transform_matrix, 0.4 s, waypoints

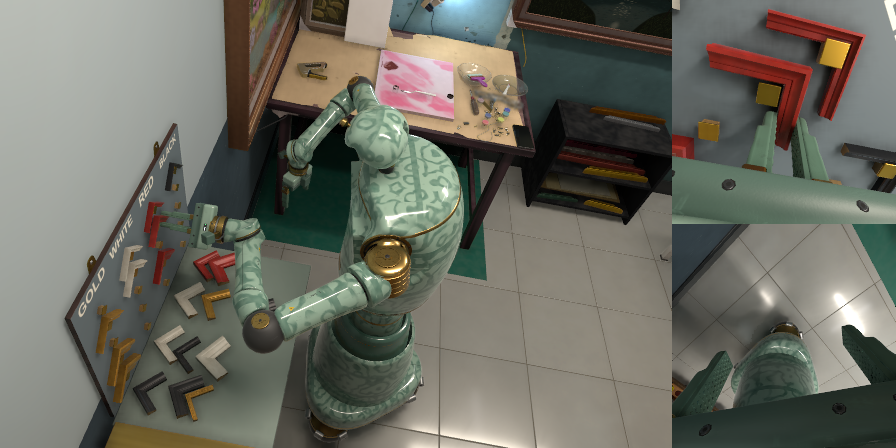R 301 -377 -8, 0 1 -100, -56 -83 0, 110. L 626 83 332, 99 -13 0, -10 -71 70, 16. Base. Camera 322 1000 1389, -9 -67 -74, -99 0 12
right matrix: 0.829 -0.559 0.000 0.301 -0.559 -0.829 0.006 -0.377 -0.004 -0.005 -1.000 -0.008; gripper: 0.110
left matrix: 0.094 -0.096 0.991 0.626 0.695 -0.706 -0.134 0.083 0.712 0.702 0.001 0.332; gripper: 0.016
base: 0.000 0.000 0.000

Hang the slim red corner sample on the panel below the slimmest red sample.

right matrix: 0.829 -0.559 0.000 0.300 -0.559 -0.829 0.006 -0.377 -0.004 -0.005 -1.000 -0.008
left matrix: 0.095 -0.096 0.991 0.634 0.695 -0.707 -0.135 0.082 0.713 0.701 -0.001 0.324; gripper: 0.000
